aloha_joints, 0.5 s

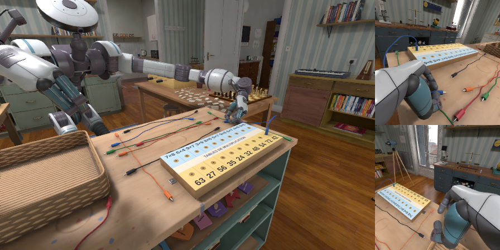R joints 119 71 -67 108 90 -61 47, 762 -307 242, 0 48 -88, 100 -1 0, 11, tips 24 36 133, 26 81 135, 8 54 93. L joints 110 45 -77 48 133 -76 -32, 878 348 4, -41 -49 -77, -78 62 2, 0, tips 24 -49 133, 27 -76 135, 9 -56 79. Torso joints 281. Camera 1193 -467 372, -53 74 -41, 82 58 -2
[1.927, 0.788, -1.352, 0.844, 2.315, -1.327, -0.554, 0.00, 0.024, -0.049, 0.133, 0.027, -0.076, 0.135, 0.009, -0.056, 0.079, 2.081, 1.243, -1.167, 1.879, 1.565, -1.064, 0.819, 0.09, 0.024, 0.036, 0.133, 0.026, 0.081, 0.135, 0.008, 0.054, 0.093, 0.281]

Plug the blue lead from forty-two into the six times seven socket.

[1.914, 0.808, -1.345, 0.929, 2.301, -1.282, -0.509, 0.00, 0.025, -0.056, 0.130, 0.027, -0.069, 0.132, 0.009, -0.055, 0.079, 2.081, 1.243, -1.168, 1.878, 1.565, -1.065, 0.819, 0.09, 0.024, 0.036, 0.133, 0.026, 0.080, 0.135, 0.008, 0.054, 0.093, 0.281]
